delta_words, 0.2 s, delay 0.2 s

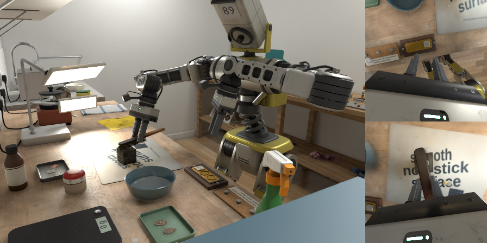R -167 362 1004, -26 93 -27, -73 0 68, 24. L 100 291 880, -29 96 -2, -8 0 100, 34. Base. Camera 1324, 0 29 96, 100 0 0

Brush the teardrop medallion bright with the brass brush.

R left 15 up 6 near 16 tipaway 0 close 24 B500500500
